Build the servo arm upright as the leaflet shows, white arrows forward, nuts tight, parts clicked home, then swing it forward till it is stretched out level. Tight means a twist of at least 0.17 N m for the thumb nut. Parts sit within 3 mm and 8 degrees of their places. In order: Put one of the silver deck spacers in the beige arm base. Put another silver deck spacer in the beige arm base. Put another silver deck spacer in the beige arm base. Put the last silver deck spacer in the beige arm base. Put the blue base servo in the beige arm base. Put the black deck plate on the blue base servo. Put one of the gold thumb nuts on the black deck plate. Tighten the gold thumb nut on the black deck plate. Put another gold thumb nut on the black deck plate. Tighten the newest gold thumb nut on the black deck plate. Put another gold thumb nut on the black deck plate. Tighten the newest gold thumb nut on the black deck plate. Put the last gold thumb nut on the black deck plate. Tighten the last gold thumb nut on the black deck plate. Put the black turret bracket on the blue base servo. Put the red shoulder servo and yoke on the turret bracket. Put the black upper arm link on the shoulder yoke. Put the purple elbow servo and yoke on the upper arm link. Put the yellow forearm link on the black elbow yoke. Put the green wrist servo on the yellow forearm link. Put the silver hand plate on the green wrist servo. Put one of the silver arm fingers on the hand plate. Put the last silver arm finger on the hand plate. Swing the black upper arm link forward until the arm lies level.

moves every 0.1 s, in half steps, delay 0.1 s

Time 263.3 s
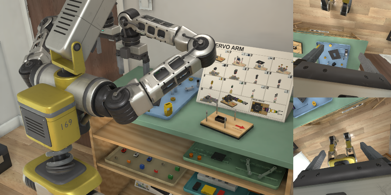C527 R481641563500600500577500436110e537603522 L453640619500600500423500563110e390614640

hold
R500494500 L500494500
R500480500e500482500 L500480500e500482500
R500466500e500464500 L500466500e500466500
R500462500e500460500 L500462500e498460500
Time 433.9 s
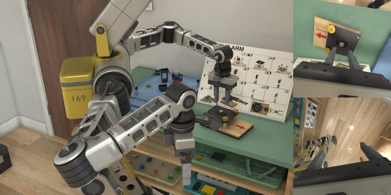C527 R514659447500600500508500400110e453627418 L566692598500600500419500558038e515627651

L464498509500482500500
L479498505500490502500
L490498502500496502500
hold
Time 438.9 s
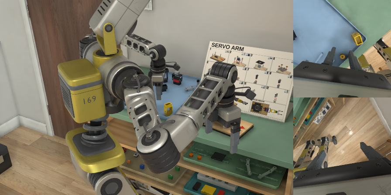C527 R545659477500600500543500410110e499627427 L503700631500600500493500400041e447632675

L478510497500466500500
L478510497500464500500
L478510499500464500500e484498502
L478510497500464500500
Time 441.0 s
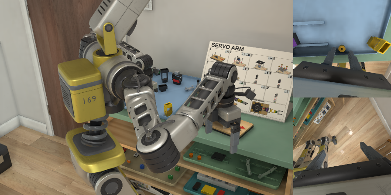C527 R545659477500600500543500410110e499627427 L490710629500600500566500425041e437635675

L500522502500490500500
L500522502500494500500
L500520500
L500514500
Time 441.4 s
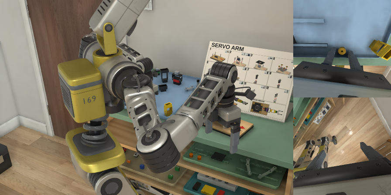C527 R545659477500600500543500410110e499627427 L490714630500600500570500429041e437637674

L500508500
L500506500
hold
hold
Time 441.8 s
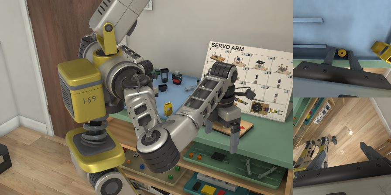C527 R545659477500600500543500410110e499627427 L490716630500600500570500429041e438638674

L500500500500500500471
hold
hold
hold
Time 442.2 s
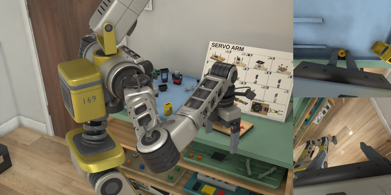C527 R545659477500600500543500410110e499627427 L490716630500600500570500429023e438638674

L500498500
L500486500
L502468498
L513446492500494500500e512476504
L529430484500488500500
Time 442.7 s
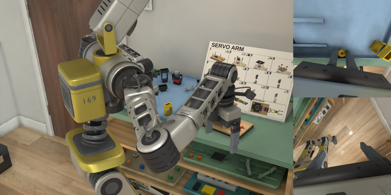C527 R545659477500600500543500410110e499627427 L490711629500600500571500429023e438635675

L551432473500480502500
L572444462500472502500
L586460454500468500500
L590472451500466500500
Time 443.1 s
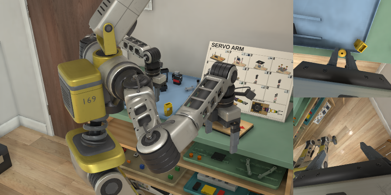C527 R545659477500600500543500410110e499627427 L503697623500600500582500443023e456633673

L592478451500464500500
L594482451500464498500
L593486449500464498500
L593486449500464498500e583492448
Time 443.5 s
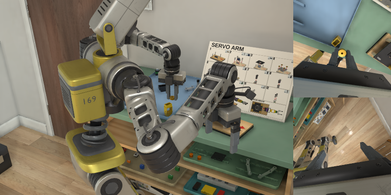C527 R545659477500600500543500410110e499627427 L524693612499600500595501468023e478633663

L592486451500464498500
L592486453500464498500
L581486458498468498500
L568488464500474498500
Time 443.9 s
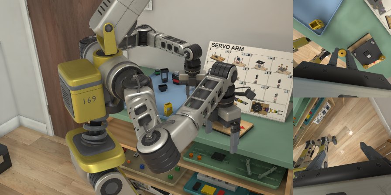C527 R545659477500600500543500410110e499627427 L544690601499600500600501495023e494632650

L548498475500480498500
L533504485500488498500
L517510494500494500500
L504512499500498500500
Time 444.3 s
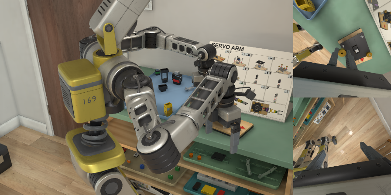C527 R545659477500600500543500410110e499627427 L554689596500600500600500508023e499632643

L500510500
hold
L500502500
hold
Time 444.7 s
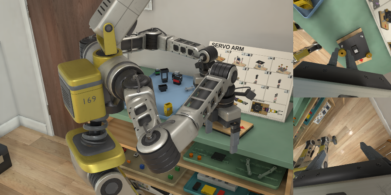C527 R545659477500600500543500410110e499627427 L554691596500600500600500509023e499633643

hold
hold
L500510500
L500522500
L500528500
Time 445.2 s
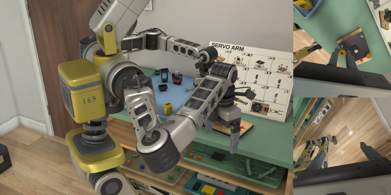C527 R545659477500600500543500410110e499627427 L554693596500600500600500508023e499634643

L500528502
L498524502
L500518500
L500516500
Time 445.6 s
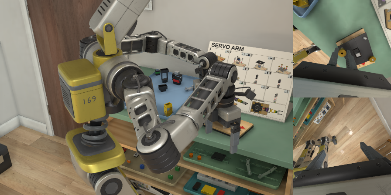C527 R545659477500600500543500410110e499627427 L554698596500600500600500508023e499637642

L500514500
hold
hold
hold
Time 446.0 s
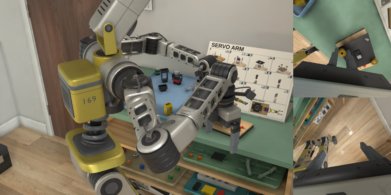C527 R545659477500600500543500410110e499627427 L554701596500600500600500509023e499638642

L500504500
L500508500
L500510500
L500508500500504500500
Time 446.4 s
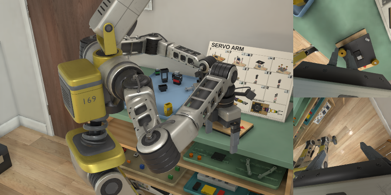C527 R545659477500600500543500410110e499627427 L554702596500600500600500508023e499639642

L500506500500526500500
L500502500500552500500
L500502500500578500500
L500502500500598500500
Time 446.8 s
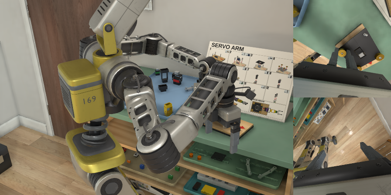C527 R545659477500600500543500410110e499627427 L554702596500600500596500472023e499638642

L500504500500606500500
L500504500500606500500
L500502500500606500500
L498502500500608500500
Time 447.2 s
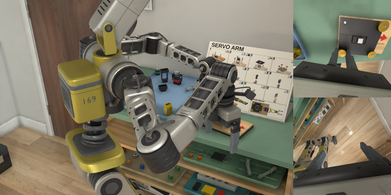C527 R545659477500600500543500410110e499627427 L554703596500600500545500411023e500637642

L498502500500608500500
L498504502500608500500
L498504502500608500500
L498504502500606502500
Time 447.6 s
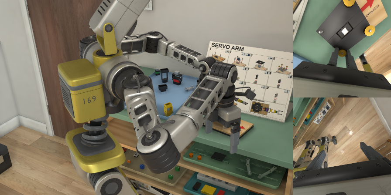C527 R545659477500600500543500410110e499627427 L554703596501600500465500406023e500636642

L500502502502606502500
L500502502500608500500
L500502502500608500500
L500502502500606500500
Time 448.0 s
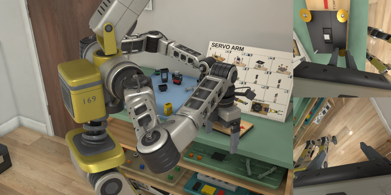C527 R545659477500600500543500410110e499627427 L554703596500600500407500462022e500635642

L500502500500606500500
L500502500500608500500
L500502500500608500500
L500502500500608500500
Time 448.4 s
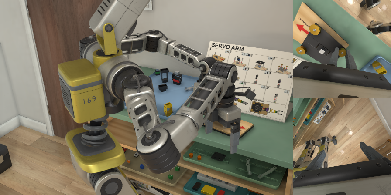C527 R545659477500600500543500410110e499627427 L554703596500600500409500542022e500634642

L500502500500608500500
L500502502500608500500
L500502502500608500500
L500502502500606500500
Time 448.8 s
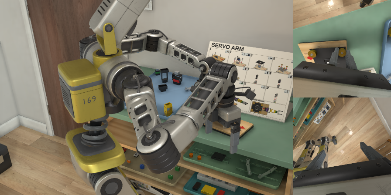C527 R545659477500600500543500410110e499627427 L554703596500600500469500595022e500634642

L500502502500606500500
L500502502500602500500
L500502502500576500500
L500502502500544500500
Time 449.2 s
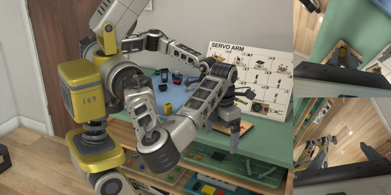C527 R545659477500600500543500410110e499627427 L554703596500600500539500592022e500633642

L500502502500520500500
L500502502500506500515
L500502502500500500510
L500500500500494500500
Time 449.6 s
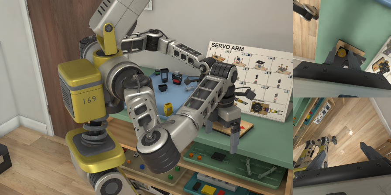C527 R545659477500600500543500410110e499627427 L554703596500600500548500588032e500633642

L500498498500474500500
L501498496500450500500
L500498498500424500500e500494500
L500500500500406498500
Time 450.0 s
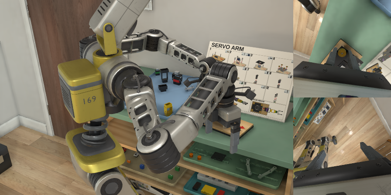C527 R545659477500600500543500410110e499627427 L554703596500600500513500599032e500633642

L500500500500398498500
L500500500500398500500
L500500500500398500500
L500500498500396500500
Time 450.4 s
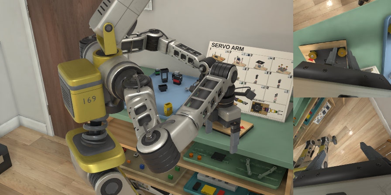C527 R545659477500600500543500410110e499627427 L554703596500600501439500579032e500633642

L500500500498396500500
L500500500500398500500
L500500500500398500500
L500500500500396500500
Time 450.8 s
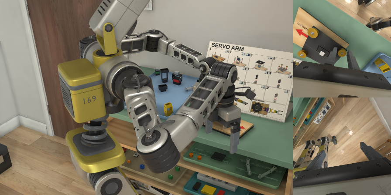C527 R545659477500600500543500410110e499627427 L554703596500600500401500513032e500634642

L500500502500396500500
L500500500500398500500
L500500500500398500500
L500500500500396500500
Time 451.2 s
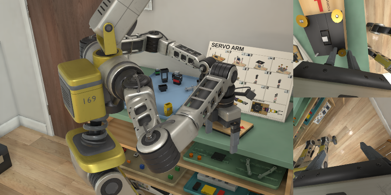C527 R545659477500600500543500410110e499627427 L554703596500600500421500438032e500635642

L500500500500396500500
L500500500500398500500e502498498
L500500500500398500500
L500500500500396500500
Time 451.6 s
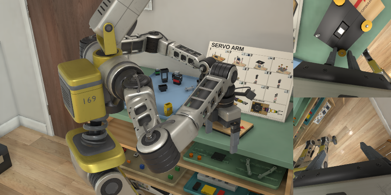C527 R545659477500600500543500410110e499627427 L554703596500600500489500401032e500636642

L500500500500396500500
L500500500502398500500
L500500500502398500500
L500500500500396500500
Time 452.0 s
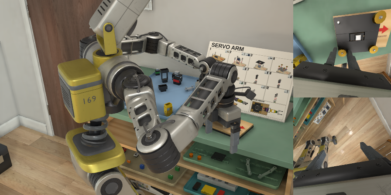C527 R545659477500600500543500410110e499627427 L554703596500600500563500422032e500637642

L500500500500396500500
L500500500500398500500
L500500500500398500500
L500500500500402500500
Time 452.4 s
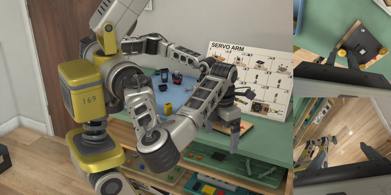C527 R545659477500600500543500410110e499627427 L554703596500600500600500490032e499638642

L500500500500426500500
L500500500500456500500
L500500500500480500500
hold
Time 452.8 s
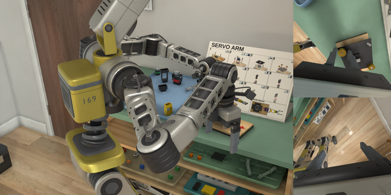C527 R545659477500600500543500410110e499627427 L554703596500600500596500529032e499639642

hold
L500502500500500500483
hold
hold
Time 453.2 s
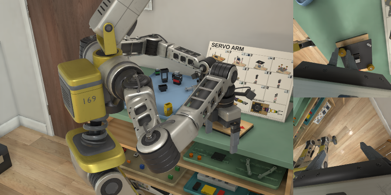C527 R545659477500600500543500410110e499627427 L554703596500600500596500529022e499639642

hold
L500500500500504500500
L500500500500526500504
L500500500500552500500
L500500500500576500500
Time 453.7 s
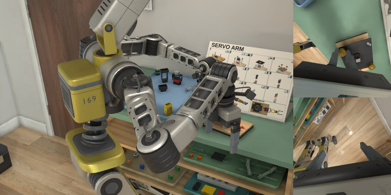C527 R545659477500600500543500410110e499627427 L554703596500600500599500515022e499639642

L500500500500594500500
L500500500500602500500
L500500500500602500500
L500500500500602500500
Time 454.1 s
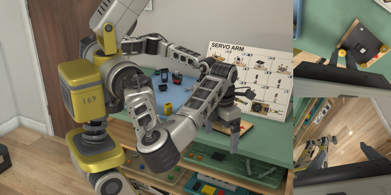C527 R545659477500600500543500410110e499627427 L554703596500600500585500447022e499638642

L500500500500604500500
L500500500500604500500
L500500500500604500500
L500500500500604500500
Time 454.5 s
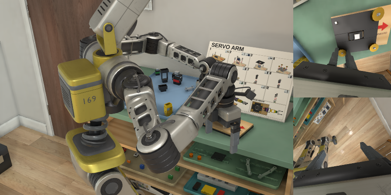C527 R545659477500600500543500410110e499627427 L554703596500600500521500402022e500637642

L500500500500602500500
L500500500500602500500
L500500500500604500500
L500500500500604500500
